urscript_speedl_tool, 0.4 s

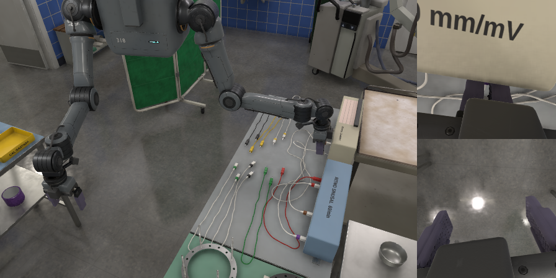R -523 895 725, 0 100 0, -98 0 19, 94. L 450 943 1024, 13 99 -6, -42 0 -91, 11. Base. Camera 996, -2 65 76, 100 3 0

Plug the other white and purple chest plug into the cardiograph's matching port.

speedl(in_tool([0.000, 0.000, 0.000, 0.00, 0.00, 0.00]), a=5) # right
rq_move(0) # right
speedl(in_tool([0.034, 0.000, 0.002, 0.00, 0.03, 0.00]), a=5) # left
rq_move(254) # left
set_base([0.000, 0.000, 0.000])
